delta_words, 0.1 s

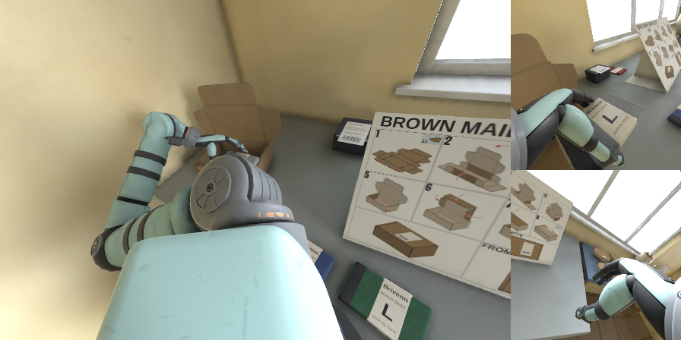R 361 271 -224, 11 97 23, 92 -19 34, 53, tips 13 7 105, 17 72 105, 3 72 105. L -148 343 386, 36 84 -42, -79 3 -62, 81, tips 14 11 102, 18 -92 103, 3 -88 105. Base. Head 83 44. Camera 486, -16 70 69, 98 22 0

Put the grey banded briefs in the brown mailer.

R right 0t500499499i500500500m500500500 L right 0 close 7t500489502i500513503m500504501 B500500532
